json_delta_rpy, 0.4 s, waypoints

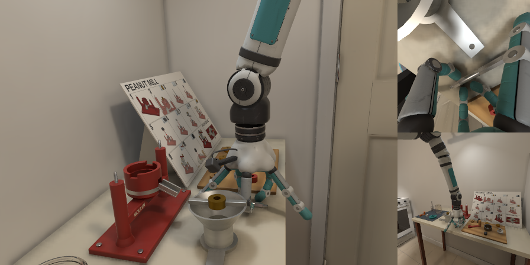R 480 -257 4, -1 0 -100, -42 -91 0, 26, tips 0 -21 133, 113 -37 129, 12 17 132, -13 17 133, -110 -36 131. Base. Camera 624 274 320, -7 -96 -27, -99 9 -6

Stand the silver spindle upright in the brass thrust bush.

{"arm": {"position": {"x": -0.1, "y": 0.0, "z": -2.7}, "rotation": {"roll": -0.1, "pitch": -0.1, "yaw": 0.0}, "thumb": {"thumb_x": 0.0, "thumb_y": -0.4, "thumb_z": 0.1}, "index": {"index_x": 0.3, "index_y": 0.6, "index_z": -0.1}, "middle": {"middle_x": -0.5, "middle_y": -0.1, "middle_z": -0.4}, "ring": {"ring_x": 0.6, "ring_y": -0.2, "ring_z": -0.4}, "little": {"little_x": -3.4, "little_y": -1.0, "little_z": -3.5}}}
